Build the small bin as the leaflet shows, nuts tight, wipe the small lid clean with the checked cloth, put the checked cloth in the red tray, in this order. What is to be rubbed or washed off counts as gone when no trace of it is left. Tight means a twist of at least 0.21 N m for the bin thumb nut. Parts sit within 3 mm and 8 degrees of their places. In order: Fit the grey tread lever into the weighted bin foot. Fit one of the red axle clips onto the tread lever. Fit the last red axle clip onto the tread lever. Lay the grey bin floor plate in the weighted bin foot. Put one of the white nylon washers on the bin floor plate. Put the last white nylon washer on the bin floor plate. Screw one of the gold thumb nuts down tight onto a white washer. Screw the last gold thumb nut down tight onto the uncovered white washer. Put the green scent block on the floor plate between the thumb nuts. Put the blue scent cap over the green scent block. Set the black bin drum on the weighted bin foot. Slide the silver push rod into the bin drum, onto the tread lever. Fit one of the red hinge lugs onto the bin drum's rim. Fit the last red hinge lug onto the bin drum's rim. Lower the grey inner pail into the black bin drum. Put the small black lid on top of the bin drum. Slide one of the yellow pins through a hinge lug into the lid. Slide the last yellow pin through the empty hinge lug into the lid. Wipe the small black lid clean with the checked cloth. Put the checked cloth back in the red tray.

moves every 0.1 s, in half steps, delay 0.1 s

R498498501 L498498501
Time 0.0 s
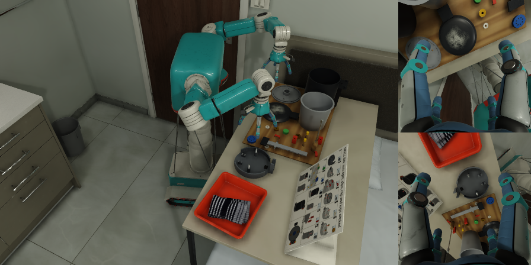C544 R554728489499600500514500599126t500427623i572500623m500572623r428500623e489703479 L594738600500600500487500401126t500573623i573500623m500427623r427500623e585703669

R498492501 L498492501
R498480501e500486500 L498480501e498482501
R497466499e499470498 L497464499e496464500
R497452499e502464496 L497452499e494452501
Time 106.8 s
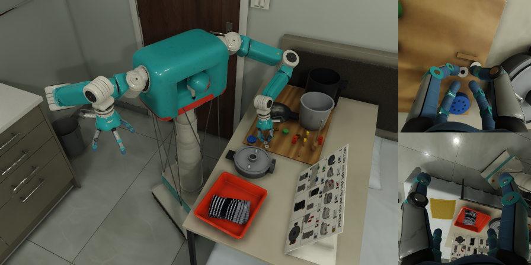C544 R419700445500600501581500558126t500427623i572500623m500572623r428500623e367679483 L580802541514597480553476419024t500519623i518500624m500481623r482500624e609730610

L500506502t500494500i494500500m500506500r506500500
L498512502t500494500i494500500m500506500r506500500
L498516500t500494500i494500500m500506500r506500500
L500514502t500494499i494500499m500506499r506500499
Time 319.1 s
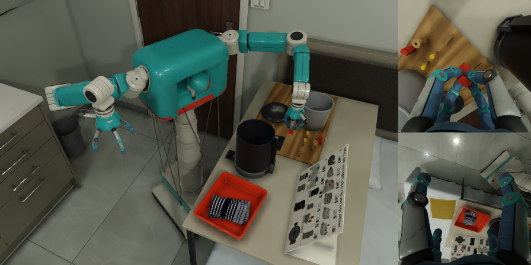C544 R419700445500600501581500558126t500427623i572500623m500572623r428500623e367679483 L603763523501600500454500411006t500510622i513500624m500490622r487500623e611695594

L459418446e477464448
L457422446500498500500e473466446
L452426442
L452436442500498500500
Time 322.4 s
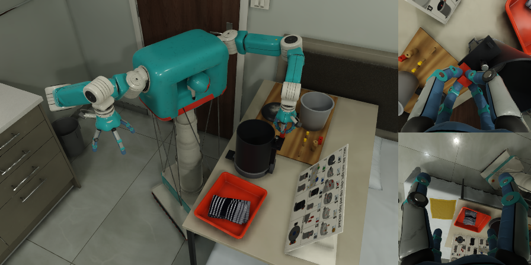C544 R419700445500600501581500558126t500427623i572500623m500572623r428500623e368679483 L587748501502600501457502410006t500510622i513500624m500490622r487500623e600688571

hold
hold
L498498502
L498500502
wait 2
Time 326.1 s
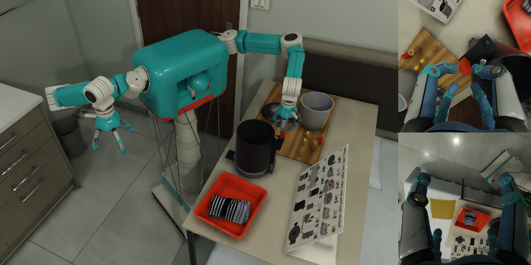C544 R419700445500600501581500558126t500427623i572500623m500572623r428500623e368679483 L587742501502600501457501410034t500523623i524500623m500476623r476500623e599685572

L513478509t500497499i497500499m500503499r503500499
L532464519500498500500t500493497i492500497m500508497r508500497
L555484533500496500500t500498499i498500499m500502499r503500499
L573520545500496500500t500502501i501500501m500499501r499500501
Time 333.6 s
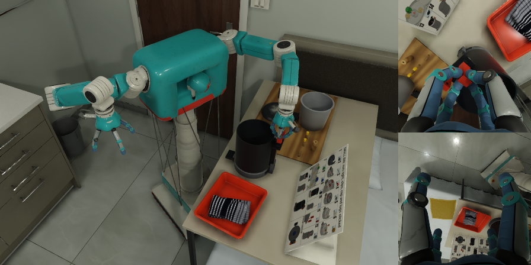C544 R419700445500600501581500558126t500427623i572500623m500572623r428500623e367679483 L580742487500600500457500410006t500510623i514500623m500491623r487500623e589688558

L498496502i470501479r531501477
Li470501479r531501477
L502502500504500502500i470502479r531501477
L502508496511498505500i470502479r531502477
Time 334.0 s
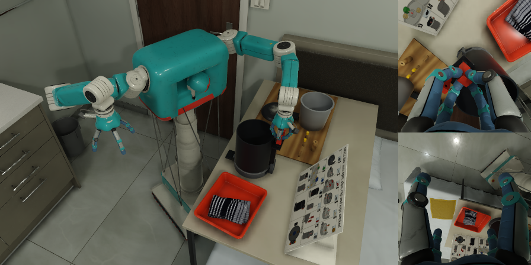C544 R419700445500600501581500558126t500427623i572500623m500572623r428500623e367679483 L580743487500600500457500410006t500510623i514500623m500491623r487500623e589688559

L501512494515496507500i470502479r531502477
L503514492517496508500i470502479r531502477
L502512496513498507500i470502479r531502477
L498506500i470502479r531502477
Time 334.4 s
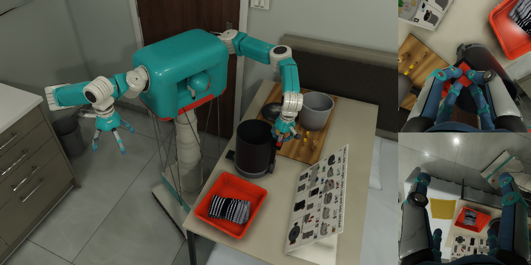C544 R419700445500600501581500558126t500427623i572500623m500572623r428500623e367679483 L581746486495599510459507409006t500510623i514500623m500491623r487500623e583691553

L500500502i470502479r531502477
L500500502i470502479r531502477
L498500502i470502479r531502477
Li470502479r531502477
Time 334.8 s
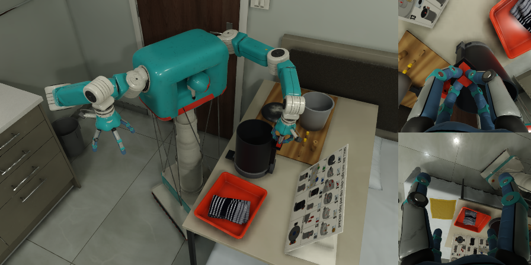C544 R419700445500600501581500558126t500427623i572500623m500572623r428500623e367679483 L581747486494599512459508409006t500510623i514500623m500491623r487500623e582693551

L497498506i470502479r531502477
L497498508i470502479r531502477
L499498508498500498500i470502479r531502477
L499498508492500497500i470502479r531502477
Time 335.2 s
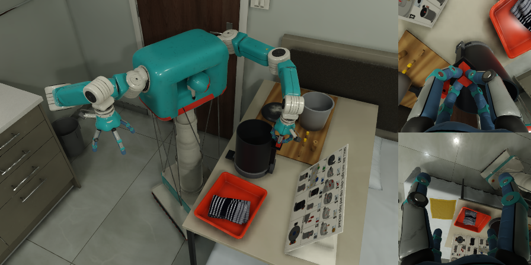C544 R419700445500600501581500558126t500427623i572500623m500572623r428500623e367679483 L580747486494599512459508409006t500510623i514500623m500491623r487500623e583692552

L497498508487500495500i470502480r531502477e526484524
L497498506485500495500i470502480r531502477
L496498504488500497500i470502480r531502477
L498498502494500499500i470502479r531502477
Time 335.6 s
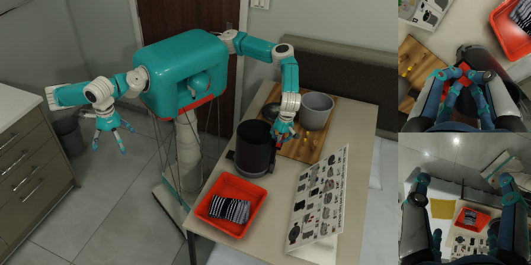C544 R419700445500600501581500558126t500427623i572500623m500572623r428500623e367679483 L580748487497600503459502409006t500510623i514500623m500491623r487500623e588690557

Li470502479r531502477
Li470502479r531502477
Li470502479r531502477
L498498502i470502479r531502477
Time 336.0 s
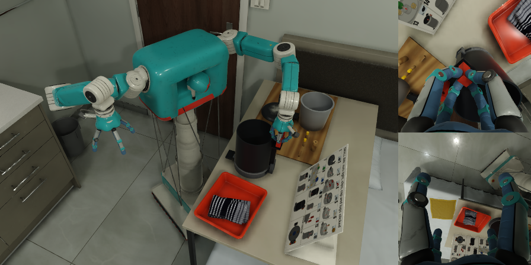C544 R419700445500600501581500558126t500427623i572500623m500572623r428500623e367679483 L580748487498600501459500409006t500510623i514500623m500491623r487500623e589689558

L498502502i470502479r531502477
L498504502i470502479r531502477
L496504502i470502479r531502477
L496504502i470503479r531502477
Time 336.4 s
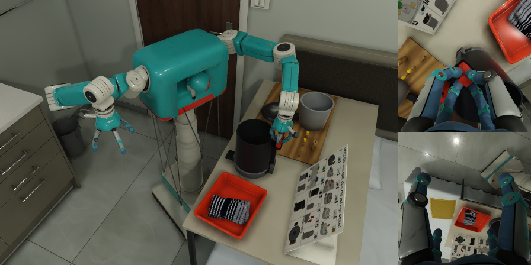C544 R419700445500600501581500558126t500427623i572500623m500572623r428500623e367679483 L580749487498600501459500409006t500510623i514500623m500491623r487500623e590690558

L496506504i470503479r531503477
L496504504i470503479r531503477
Li470503479r531503477
L496502502i470503479r531503477
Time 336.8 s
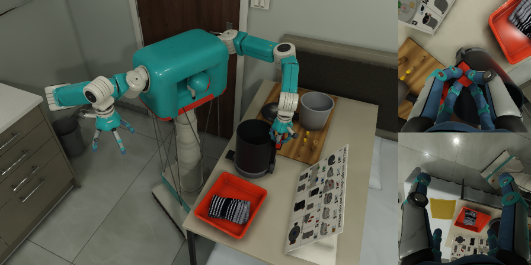C544 R419700445500600501581500558126t500427623i572500623m500572623r428500623e367679483 L580750487498600500459500409006t500510623i514500623m500491623r487500623e590690558

Li470503479r531503477
Li470503479r531503477
L496500502i470503479r531503477
L498496500i470503479r531503477
L500494498t500489493i484502491m500516490r518502490
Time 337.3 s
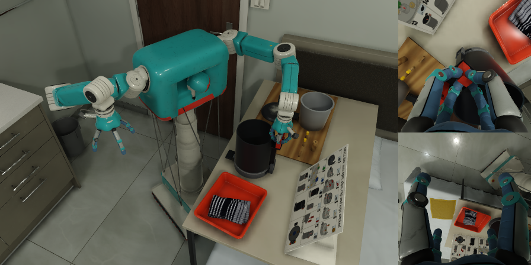C544 R419700445500600501581500558126t500427623i572500623m500572623r428500623e367679483 L580750487498600501459500409006t500510623i514500623m500491623r487500623e590690558

Lt500499500i499500500m500501500r501500500
Lt500501500i501500500m500499500r499500500
Lt500503500i502500500m500498500r498500500
Lt500503499i503500499m500497499r497500499
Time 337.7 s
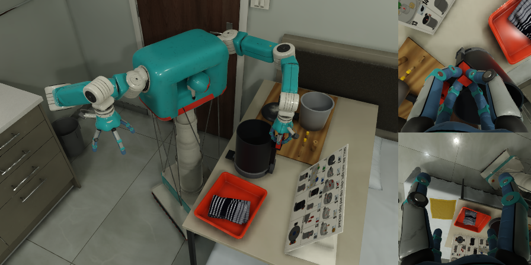C544 R419700445500600501581500558126t500427623i572500623m500572623r428500623e367679483 L580749487498600501459500409009t500512623i515500624m500489623r485500624e589690558

Lt500508499i507500499m500491499r493500499
Lt500510500i510500500m500487500r491500500
Li506500500m500490500r494500500
hold
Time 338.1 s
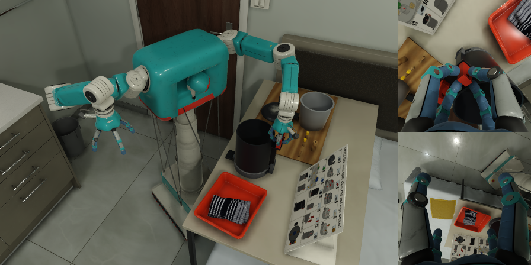C544 R419700445500600501581500558126t500427623i572500623m500572623r428500623e367679483 L580749487498600501459500409024t500519623i521500623m500482622r479500623e589690558

Lm500498500
L500490502
L500476502
L498466502
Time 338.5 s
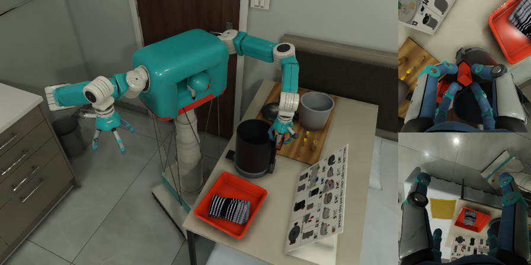C544 R419700445500600501581500558126t500427623i572500623m500572623r428500623e367679483 L580748487498600501459500409034t500524623i524500623m500477623r476500623e589689558

L498462502
L498470502
hold
L500494500
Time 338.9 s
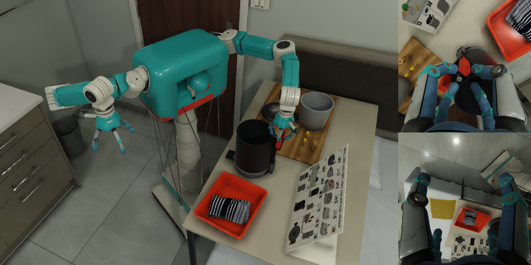C544 R419700445500600501581500558126t500427623i572500623m500572623r428500623e367679483 L580742487498600501459500409034t500524623i524500623m500477623r476500623e589687558

hold
hold
L516492525t500509500i509500500m500491500r491500500
L535488551t500517500i517500500m500483500r483500500
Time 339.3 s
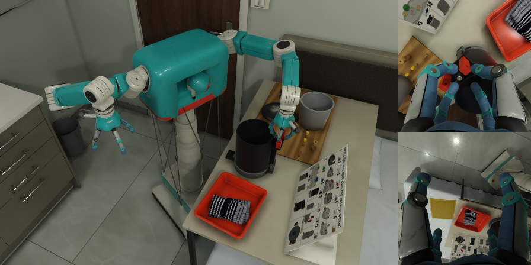C544 R419700445500600501581500558126t500427623i572500623m500572623r428500623e367679483 L580742487498600501459500409034t500524623i524500623m500477623r476500623e589686558

L553490571t500524500i524500500m500476500r476500500
L560494581500502500500t500526500i527500500m500472500r472500500
L560496585t500523500i525500500m500475500r475500500
L560500585500502498500
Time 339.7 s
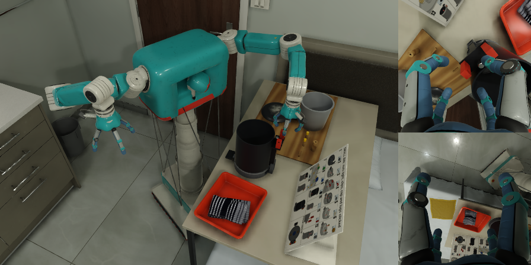C544 R419700445500600501581500558126t500427623i572500623m500572623r428500623e367679483 L590740501498600500458500409079t500547624i545500623m500455623r455500624e600684572

L562500584r492500499
L563502586
L562502584i501500500
L562504584
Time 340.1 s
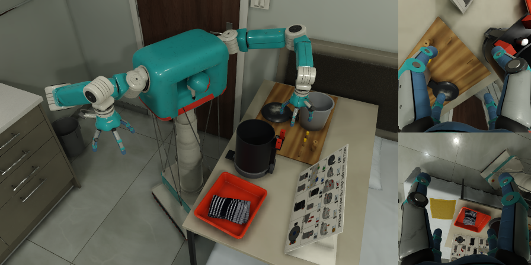C544 R419700445500600501581500558126t500427623i572500623m500572623r428500623e367679483 L604741519499600500457500409110t500562623i562500623m500439623r439500623e608684591

L562504584500502500500
L562506584e507492578
L562506582e503494574
L560508585
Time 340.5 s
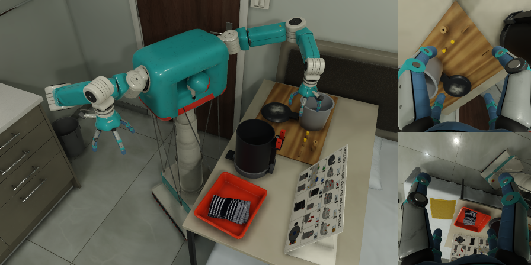C544 R419700445500600501581500558126t500427623i572500623m500572623r428500623e367679483 L617743537499600500457500410110t500562623i562500623m500438623r438500623e612683609

L560512585
L562512582500502498500
L562516582
L560520583
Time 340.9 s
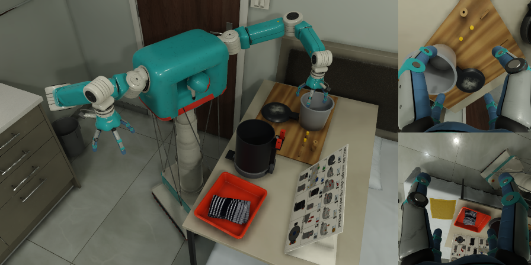C544 R419700445500600501581500558126t500427623i572500623m500572623r428500623e368679483 L631745556499600500456500410110t500562623i562500623m500438623r438500623e611684624

L558530579
L555538575500502500500
L542548556
L526554536
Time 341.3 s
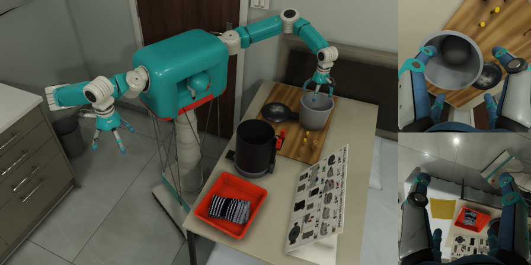C544 R419700445500600501581500558126t500427623i572500623m500572623r428500623e367679483 L643752573499600500455500411110t500562623i562500623m500438623r438500623e609685635

L512534517500500498500
L503510506
hold
hold
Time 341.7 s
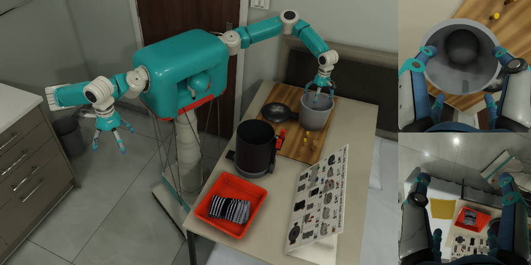C544 R419700445500600501581500558126t500427623i572500623m500572623r428500623e367679483 L647760578500600500455500411110t500562623i562500623m500438623r438500623e609688636

hold
hold
L500496498
hold
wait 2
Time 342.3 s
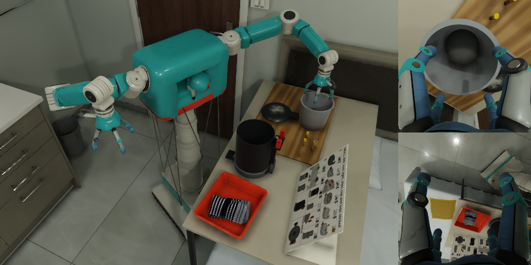C544 R419700445500600501581500558126t500427623i572500623m500572623r428500623e367679483 L647760577500600500455500411110t500562623i562500623m500438623r438500623e610688636

L506514503
L513532507
L511544507e507510485
L506546503
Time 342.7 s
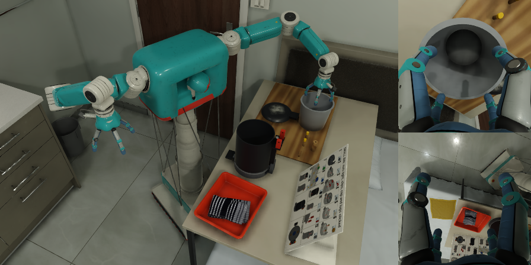C544 R419700445500600501581500558126t500427623i572500623m500572623r428500623e367679483 L649765578500600500455500411110t500562623i562500623m500438623r438500623e610689635

L502544500500502500500
L500542502
L500534502500500500500
L498524502t500504500i504500500m500496500r496500500
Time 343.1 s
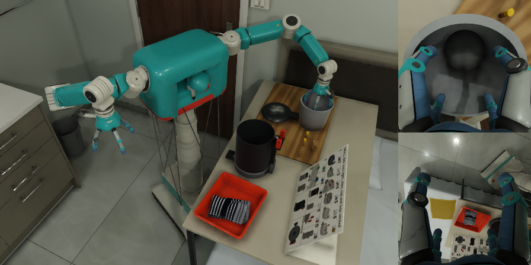C544 R419700445500600501581500558126t500427623i572500623m500572623r428500623e367679483 L649774578500600500454500411110t500562623i562500623m500438623r438500623e611692632

L498510500t500511499i512500499m500487499r487500499
Lt500516496i518500495m500482495r482500495
L500498502
Lt500512495i513500494m500487494r488500494
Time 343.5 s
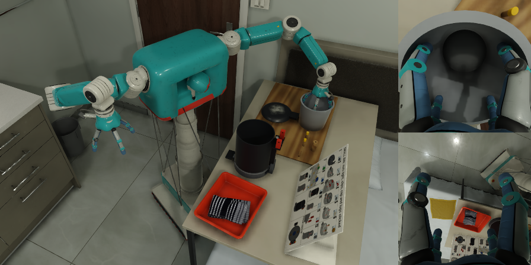C544 R419700445500600501581500558126t500427623i572500623m500572623r428500623e367679483 L649777578500600500454500411125t500570623i569500623m500431623r430500623e612693632

Lt500514493i515500493m500485493r486500493
Lt500516493i517500492m500482492r483500493
Lt500517491i519500490m500480490r481500491
Li521500489m500478489r479500490
Li523500487m500476487r478500488
Li525500486m500474485r476500486
Li527500485m500472484r474500485
Lt500516492i529500483m500470482r472500483
Lt500516493i531500481m500469480r470500481
Lt500515493i533500479m500467478r469500480
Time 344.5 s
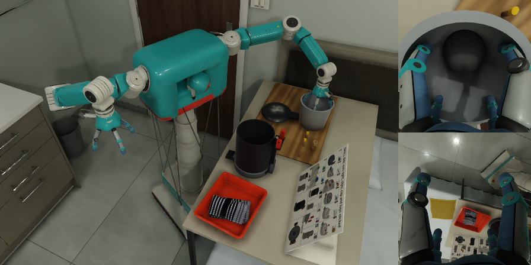C544 R419700445500600501581500558126t500427623i572500623m500572623r428500623e367679483 L649777578500600500455500411125t500570621i569500623m500431624r430500623e612694632

Lt500514494i534500477m500465476r467500478
Li536500475m500464475r465500476
Lt500513495i537500472m500462472r464500474
Lt500512495i539500469m500461469r462500472
Lt500512496i540500467m500459467r461500469
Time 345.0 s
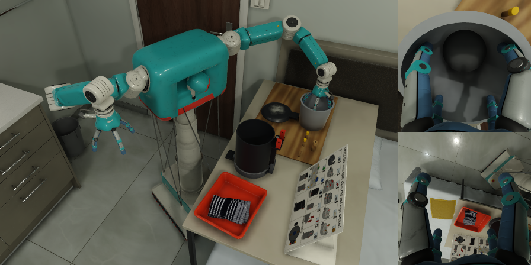C544 R419700445500600501581500558126t500427623i572500623m500572623r428500623e367679483 L649777578500600500455500411125t500569621i569500625m500431625r430500624e612693632

Lt500511496i541500466m500459465r459500466
Li540500467m500459466
Lt500510497m500460467
Li539500468m500461468r460500467
Lt500509497i538500469r460500468
Li538500470m500462469r461500468
Li537500471m500463470r461500469
Li536500471m500463471r462500469
Lt500508497i536500472m500464472r462500470
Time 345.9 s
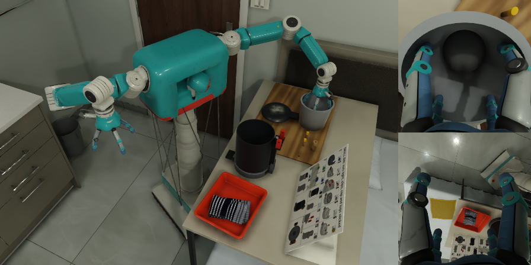C544 R419700445500600501581500558126t500427623i572500623m500572623r428500623e367679483 L649777578500600500454500411125t500569622i569500625m500430625r430500625e612693632

Li535500472m500465472r463500470
Li534500473m500466473r463500471
Li533500474m500467474r464500472
Li532500474m500468474r465500472
Lt500507498i531500476m500469475r465500473
Li530500476m500470476r466500473
Li529500477m500471477r467500474
Li527500478m500472478r468500475
Li526500478m500474478r469500475
Li524500479m500476479r471500476
Li524500479m500477479r472500477
Li524500479m500477479r473500478
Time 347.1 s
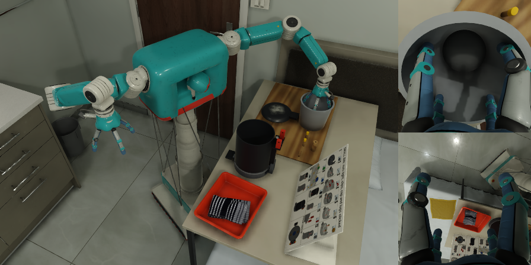C544 R419700445500600501581500558126t500427623i572500623m500572623r428500623e367679483 L649777578500600500455500411125t500569623i569500626m500431626r431500626e612693632

Li524500479m500476479r475500478
Li524500479m500476479r477500479
Li524500479m500476479r477500479
Li524500479m500476479r476500479
Li524500479m500476479r476500479
Li524500479m500476479r476500479
Li524500479m500476479r476500479
Li524500479m500476479r476500479
Li524500479m500476479r476500479
Li524500479m500476479r476500479
Li524500479m500476479r476500479
Li524500479m500476479r476500479
Lt500508497i524500479m500476479r476500479
Li524500479m500476479r476500479
L500498500i524500479m500476479r476500479
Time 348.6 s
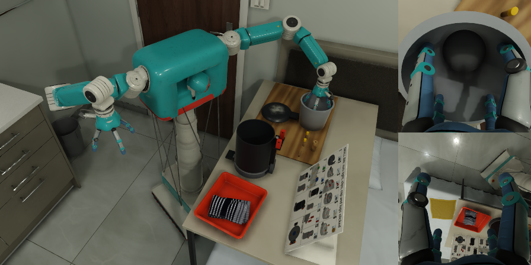C544 R419700445500600501581500558126t500427623i572500623m500572623r428500623e367679483 L649777578500600500454500411125t500569623i569500626m500431626r431500626e612693632

L500476500i524500479m500476479r476500479
L498444500i524500479m500476479r476500479
L485418489i524500479m500476479r476500479
L468408477i524500479m500476479r476500479
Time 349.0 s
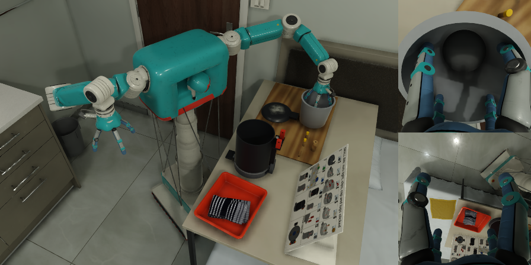C544 R419700445500600501581500558126t500427623i572500623m500572623r428500623e367679483 L649769578500600500455500411125t500569623i569500626m500431626r431500626e611691633

L452412464i524500479m500476479r476500479
L443420455500498500500i524500479m500476479r476500479
L437426450i524500479m500476479r476500479
L433430450i524500479m500476479r476500479
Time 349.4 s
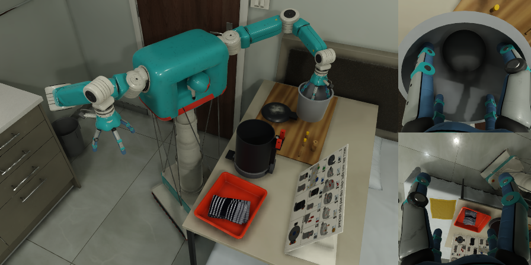C544 R419700445500600501581500558126t500427623i572500623m500572623r428500623e367679483 L639752570500600500455500411125t500569623i569500626m500431626r431500626e610685634

L431434448i524500479m500476479r476500479
L431436446i524500479m500476479r476500479
L431438448i524500479m500476479r476500479e501474464
L429438447i524500479m500476479r476500479e500474458
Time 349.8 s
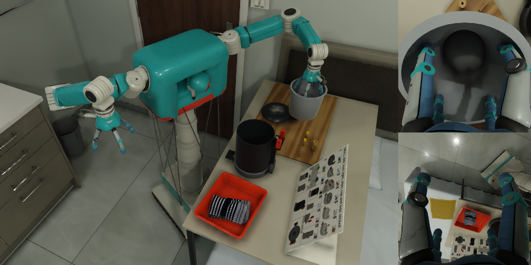C544 R419700445500600501581500558126t500427623i572500623m500572623r428500623e367679483 L624738558500600500455500411125t500569623i569500626m500431626r431500626e610682629

L427438447i524500479m500476479r476500479
L427442447i524500479m500476479r476500479
L428444445i524500479m500476479r476500479
L426444445500498500500i524500479m500476479r476500479
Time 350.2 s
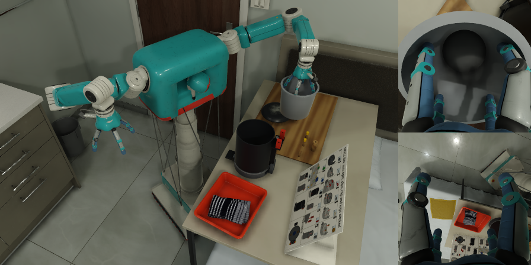C544 R419700445500600501581500558126t500427623i572500623m500572623r428500623e367679483 L608726546500600500455500411125t500569623i569500626m500431626r431500626e610677619

L424446445i524500479m500476479r476500479
L424448443i524500479m500476479r476500479
L424450443i524500479m500477479r476500479e479470428
L424452443t500509496i524500479m500477479r476500479
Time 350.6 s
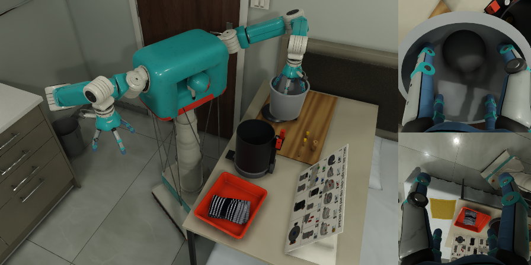C544 R419700445500600501581500558126t500427623i572500623m500572623r428500623e367679483 L592715533500600500456500410125t500569623i569500626m500431626r431500626e608672605

L422454443500500500500i524500479m500477479r476500479
L420458441i524500479m500476479r476500479
L420466439i524500479m500476479r476500479
L418476438i524500479m500476479r476500479
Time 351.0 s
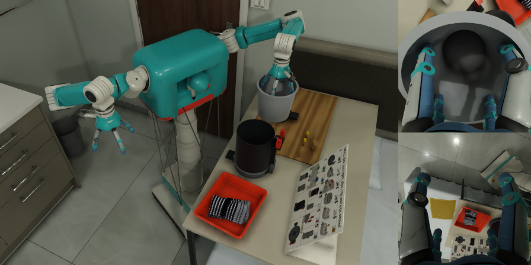C544 R419700445500600501581500558126t500427623i572500623m500572623r428500623e367679483 L576706520500600501456501410125t500569622i569500626m500431626r431500626e601666588

L420498441t500508497i524500479m500476479r476500479
L427526447500498500500i524500479m500476479r476500479e460500438
L450552465i524500479m500476479r476500479
L476564484i524500479m500477479r476500479
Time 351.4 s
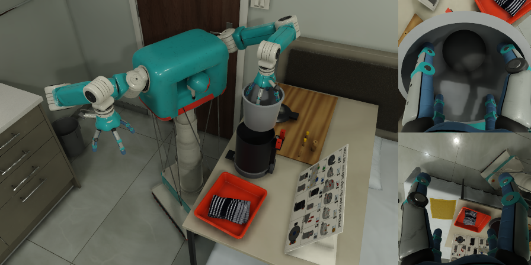C544 R419700445500600501581500558126t500427623i572500623m500572623r428500623e367679483 L559709507500600501457501410125t500569622i569500626m500431626r431500626e592665572

L494548499t500507498i524500479m500477479r476500479
L498518502i524500479m500477479r476500479
Li524500479m500477479r476500479
Li524500479m500477479r476500479
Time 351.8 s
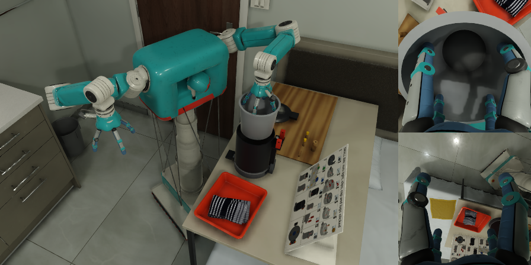C544 R419700445500600501581500558126t500427623i572500623m500572623r428500623e367679483 L558718506500600501457501410125t500569623i569500626m500431626r431500626e592669569

Li524500479m500477479r476500479
Li524500479m500477479r476500479
Li524500479m500477479r476500479
Li524500479m500477479r476500479
Li524500479m500477479r476500479
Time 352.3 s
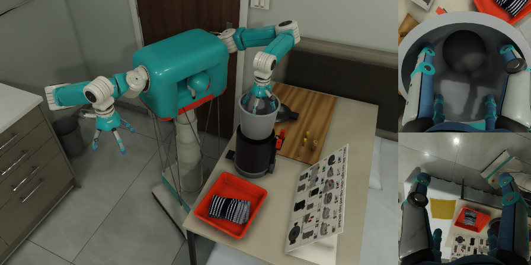C544 R419700445500600501581500558126t500427623i572500623m500572623r428500623e367679483 L558717506500600501457501410125t500569623i569500626m500431626r431500626e592669569

Li524500479m500477479r476500479
Li524500479m500477479r476500479
Li524500479m500477479r476500479
L500502502i524500479m500477479r476500479
L500522502498500502500i524500479m500477479r476500479
L502544500496500502500i524500479m500477479r476500479
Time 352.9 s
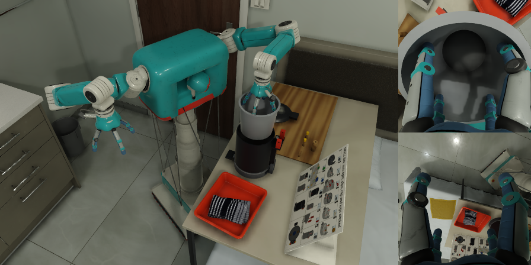C544 R419700445500600501581500558126t500427623i572500623m500572623r428500623e367679483 L558718506500600501457501410125t500569623i569500626m500431626r431500626e592669569

L502564500i524500479m500477479r476500479
L500578502i524500479m500477479r476500479
L496582502i524500479m500477479r476500479
L498582502i524500479m500477479r476500479
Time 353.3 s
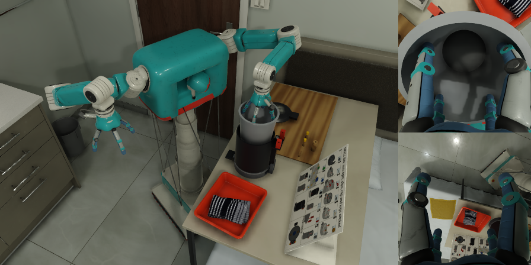C544 R419700445500600501581500558126t500427623i572500623m500572623r428500623e367679483 L558732506499600499457499410125t500569623i569500626m500431626r431500626e595676569

L498578500i524500479m500477479r476500479
L498566500i524500479m500477479r476500479
L498534502i524500479m500477479r476500479
L498508502i524500479m500477479r476500479
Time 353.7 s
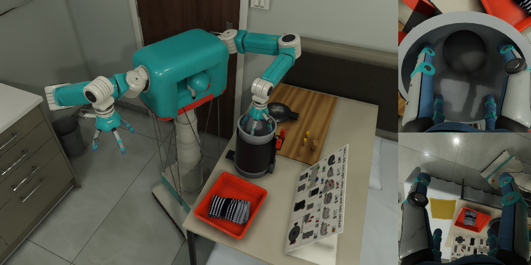C544 R419700445500600501581500558126t500427623i572500623m500572623r428500623e367679483 L558749506499600499457499410125t500569623i569500626m500431626r431500626e596685567

L498496502t500508497i524500479m500477479r476500479
Li524500479m500477479r476500479
Li524500479m500477479r476500479
Li524500479m500477479r476500479
Li524500479m500477479r476500479
Li524500479m500477479r476500479
